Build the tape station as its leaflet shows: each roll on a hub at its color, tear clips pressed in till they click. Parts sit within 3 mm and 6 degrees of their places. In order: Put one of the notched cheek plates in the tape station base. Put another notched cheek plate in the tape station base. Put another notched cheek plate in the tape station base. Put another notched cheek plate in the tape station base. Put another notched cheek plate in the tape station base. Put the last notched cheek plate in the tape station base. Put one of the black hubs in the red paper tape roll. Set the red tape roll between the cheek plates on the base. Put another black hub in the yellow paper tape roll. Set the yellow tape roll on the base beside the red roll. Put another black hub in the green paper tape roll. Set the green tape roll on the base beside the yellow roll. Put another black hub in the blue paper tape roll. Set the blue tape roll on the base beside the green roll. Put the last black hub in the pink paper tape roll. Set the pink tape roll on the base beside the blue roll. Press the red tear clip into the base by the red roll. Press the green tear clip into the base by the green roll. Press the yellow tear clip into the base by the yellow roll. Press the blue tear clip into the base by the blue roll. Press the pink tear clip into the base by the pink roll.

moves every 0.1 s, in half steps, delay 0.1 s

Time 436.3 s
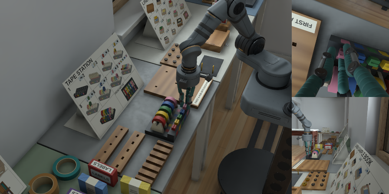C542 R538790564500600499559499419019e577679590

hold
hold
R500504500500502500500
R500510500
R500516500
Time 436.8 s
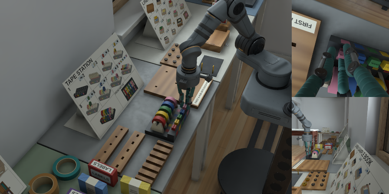C542 R538790564500600499559499419019e577679589

R500524500502500499500
hold
hold
R500514500502500499500
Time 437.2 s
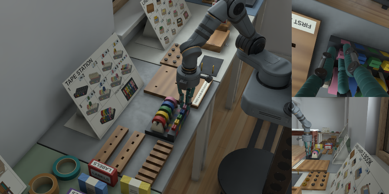C542 R538791564499600499558500419019e577680589

R500504500
R500498500
R500494500
hold
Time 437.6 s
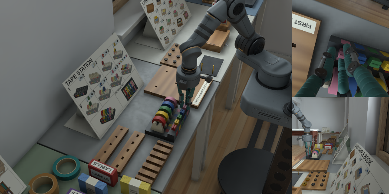C542 R538790564500600500558500419019e577680589

hold
hold
R501496502500500500510
R501498502500500500508
R501500502
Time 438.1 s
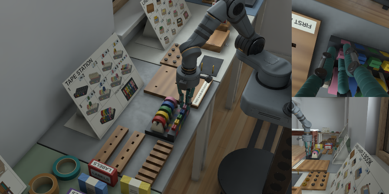C542 R539790564500600500558500419027e577679589

R501500502
R501484502
R500464500
R500446500
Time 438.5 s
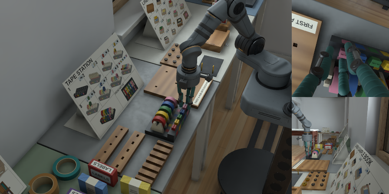C542 R539787564500600500558500419027e579678591

R502432499500500500540
R513420494500500500540
R527414486502500499540
R540418480502500499540
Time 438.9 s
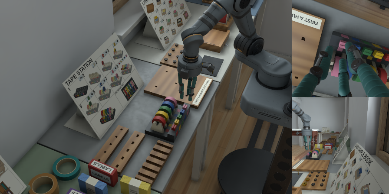C542 R540771563499600499559500419036e587672594

R543428478502500499540
R537444484501500497540
R527462486501500497532
R514482493
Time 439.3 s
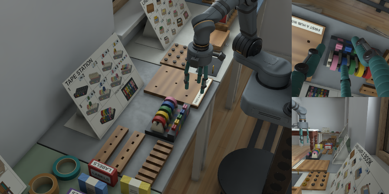C542 R549756559499600499559500419076e594669597

R505496497
R500500500
hold
hold
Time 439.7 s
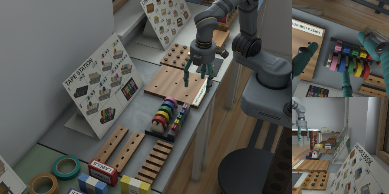C542 R550755559500600500559500419090e594669596

hold
hold
hold
hold
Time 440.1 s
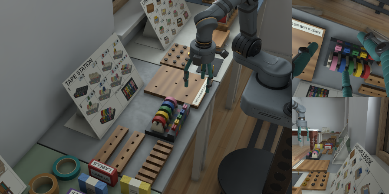C542 R550755559500600500559500419090e594669596

hold
hold
hold
hold
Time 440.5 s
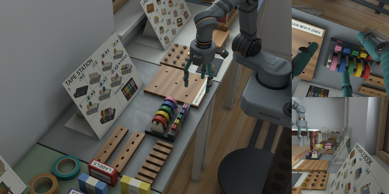C542 R550755559500600500559500419090e594669596

done
